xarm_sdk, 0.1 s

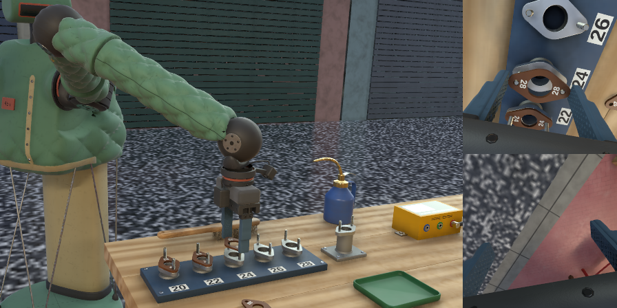R 538 75 332, 0 0 -100, 0 100 0, 110. L 588 942 68, 0 -1 -100, 71 71 0, 69. Camera 1470 1233 454, -92 -32 -22, -34 94 4
right.set_servo_cartesian([537.7, 74.7, 332.2, -179.9, -0.1, 180.0])
right.set_gripper_position(850)
left.set_servo_cartesian([587.6, 942.3, 68.3, -179.7, 0.2, 135.0])
left.set_gripper_position(530)

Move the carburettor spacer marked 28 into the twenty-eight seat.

right.set_servo_cartesian([537.6, 74.5, 332.2, -179.9, 0.0, 180.0])
left.set_servo_cartesian([582.0, 947.4, 84.2, -179.7, 0.2, 135.0])
left.set_gripper_position(448)
